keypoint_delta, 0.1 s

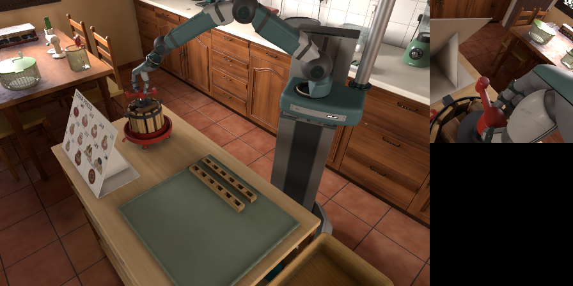R -342 638 1168, -9 97 -23, -87 3 50, 25, tips 15 26 124, 21 67 126, 4 64 125. Base. Camera 1715, -1 63 78, 100 2 0

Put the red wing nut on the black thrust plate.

R500497500487501508512500493t503524492i499482494m500494498 B500500500
